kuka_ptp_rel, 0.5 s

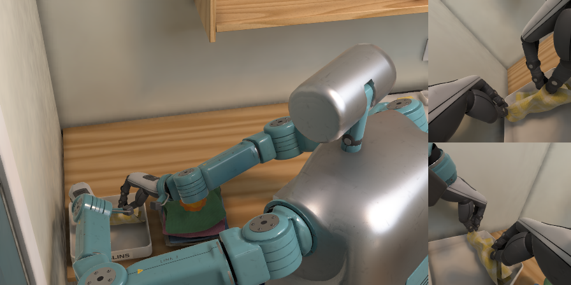R joints 68 -10 -86 72 3 -70 108, 550 180 96, 35 38 -86, 94 -17 30, 0, tips 16 39 125, 22 52 126, 8 52 125. L joints 73 57 -83 94 46 -29 38, 609 264 97, 29 -11 -95, -89 33 -30, 0, tips 15 -41 124, 22 -50 126, 4 -41 120. Torso joints 330. Base. Camera -355 862 1234, 51 -57 -64, -74 -67 1

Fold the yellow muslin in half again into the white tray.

R: PTP_REL {A1 3.70, A2 1.51, A3 0.81, A4 3.40, A5 0.89, A6 -2.27, A7 -1.08}
L: PTP_REL {A1 2.46, A2 -0.16, A3 2.03, A4 1.34, A5 0.61, A6 -2.04, A7 0.42}
